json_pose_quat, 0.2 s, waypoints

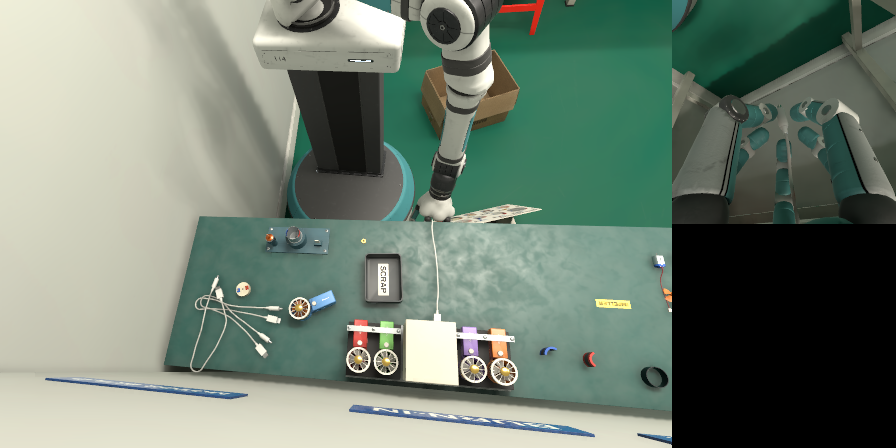R 369 341 649, 43 -7 -90, 89 20 41, 33, tips 0 -25 146, 23 -7 147, 14 19 147, -14 19 147, -24 -8 147. Base. Camera 775 255 1681, -36 -18 -92, -16 98 -13
{"arm": {"position": [0.369, 0.341, 0.649], "rotation": [0.194, 0.624, 0.749, 0.112], "gripper": 0.033, "thumb": [0.000, -0.025, 0.146], "index": [0.023, -0.007, 0.147], "middle": [0.014, 0.019, 0.147], "ring": [-0.014, 0.019, 0.147], "little": [-0.024, -0.008, 0.147]}, "base": [0.000, 0.000, 0.000]}

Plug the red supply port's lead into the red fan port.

{"arm": {"position": [0.369, 0.342, 0.651], "rotation": [0.194, 0.622, 0.750, 0.115], "gripper": 0.023, "thumb": [0.000, -0.021, 0.146], "index": [0.018, -0.005, 0.147], "middle": [0.010, 0.014, 0.147], "ring": [-0.010, 0.014, 0.147], "little": [-0.019, -0.007, 0.147]}}
